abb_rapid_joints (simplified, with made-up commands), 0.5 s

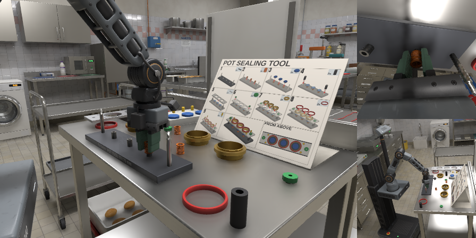R joints -17 25 114 0 41 -16, 451 120 49, -1 -1 -100, 54 -84 0, 23. Torso joints 519. Base. Camera 258 -461 273, 42 87 -24, 90 -44 -1
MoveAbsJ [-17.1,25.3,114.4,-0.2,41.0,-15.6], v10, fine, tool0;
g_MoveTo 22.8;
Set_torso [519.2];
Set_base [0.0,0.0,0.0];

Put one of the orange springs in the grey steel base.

MoveAbsJ [-17.1,26.4,114.8,-0.3,39.2,-15.7], v20, fine, tool0;
g_MoveTo 12.9;
